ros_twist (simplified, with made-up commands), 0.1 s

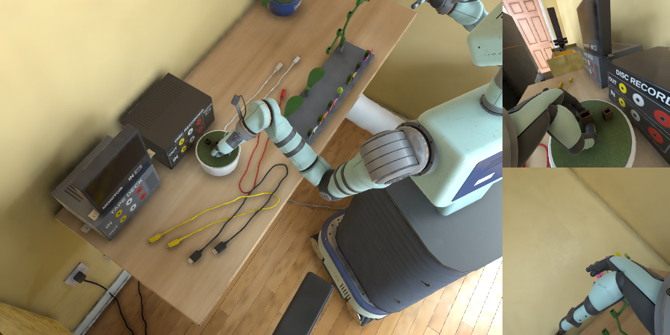R 489 -128 325, 7 99 12, 98 -9 19, 81, tips 13 -10 103, 18 89 104, 3 90 105. L 398 524 75, 46 29 -84, 54 -84 0, 4, tips 14 -25 91, 15 -46 92, 5 -37 57. Base. Camera -211 701 1182, 41 -20 -89, -44 -90 0

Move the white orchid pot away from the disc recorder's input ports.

right_twist: {linear: {x: 0.000, y: 0.000, z: 0.000}, angular: {x: 0.00, y: 0.00, z: 0.00}}
right_gripper: {position: 0.081}
right_thumb: {thumb_x: 0.000, thumb_y: 0.000, thumb_z: 0.000}
right_index: {index_x: 0.000, index_y: 0.000, index_z: 0.000}
right_middle: {middle_x: 0.000, middle_y: 0.000, middle_z: 0.000}
left_twist: {linear: {x: 0.002, y: 0.001, z: 0.020}, angular: {x: 0.00, y: 0.00, z: 0.00}}
left_gripper: {position: 0.000}
left_thumb: {thumb_x: 0.000, thumb_y: 0.000, thumb_z: 0.000}
left_index: {index_x: 0.000, index_y: 0.000, index_z: 0.000}
left_middle: {middle_x: 0.000, middle_y: 0.000, middle_z: 0.000}
cmd_vel: {linear: {x: 0.000, y: 0.000}, angular: {z: 0.00}}
